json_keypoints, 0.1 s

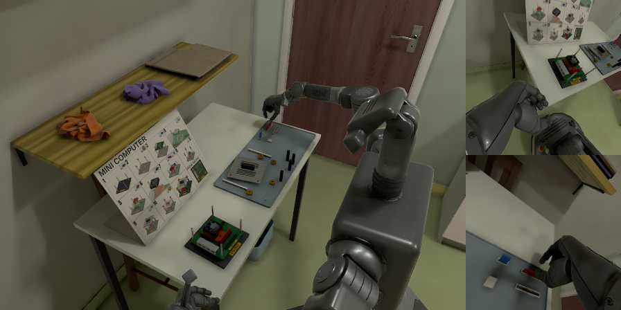R 567 -634 79, 15 -1 -99, 98 -9 15, 4, tips 15 33 124, 16 61 125, 7 43 74, -10 40 66, -21 39 60. L 332 254 95, -42 -66 -63, -90 22 37, 20, tips 15 -29 124, 21 -64 125, 4 -64 125, -12 -65 122, -27 -67 109. Base. Camera 43 653 990, 37 -67 -64, -87 -49 0
{"right": {"points": [548.7, -632.9, 198.0, 555.6, -632.8, 77.6, 578.9, -634.9, 81.2], "thumb": [15.2, 33.3, 124.2], "index": [15.9, 60.5, 125.5], "middle": [6.5, 43.3, 74.2], "ring": [-9.6, 40.1, 65.9], "little": [-21.2, 39.4, 59.8]}, "left": {"points": [382.7, 332.5, 170.7, 314.1, 258.3, 102.9, 349.8, 249.4, 88.1], "thumb": [15.3, -29.3, 124.3], "index": [20.9, -64.0, 125.1], "middle": [4.1, -63.9, 125.5], "ring": [-12.4, -64.8, 121.7], "little": [-27.4, -66.9, 109.1]}, "base": [0.0, 0.0, 0.000]}

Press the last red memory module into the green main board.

{"right": {"points": [551.5, -646.4, 181.4, 559.1, -646.9, 61.0, 582.4, -648.8, 64.8], "thumb": [15.5, 33.5, 124.2], "index": [15.8, 59.8, 124.8], "little": [-21.1, 39.4, 60.0]}, "left": {"points": [383.0, 332.6, 170.3, 314.5, 258.3, 102.7, 350.1, 249.3, 88.0], "thumb": [15.3, -29.5, 124.3], "index": [20.9, -63.7, 125.6], "middle": [4.1, -63.8, 125.5], "ring": [-12.4, -65.3, 121.7], "little": [-27.3, -66.7, 109.0]}, "base": [0.1, 0.1, 0.000]}
